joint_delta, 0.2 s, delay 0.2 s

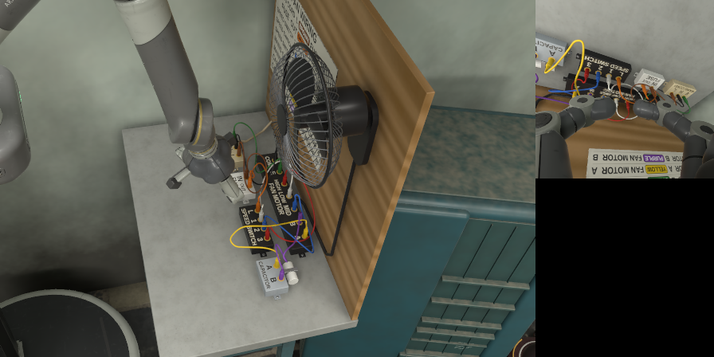R joints 16 37 -6 126 75 24 151, 536 -92 205, 31 20 -93, -27 95 12, 19, tips 0 -22 158, 30 125 157, 0 20 160, -30 125 157. Torso joints 958. Base. Camera 223 -959 1211, 30 62 -73, 93 -37 7

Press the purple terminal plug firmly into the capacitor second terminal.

R423495475554855495249501t500499499i500500500m500501499r500501500 B500500500
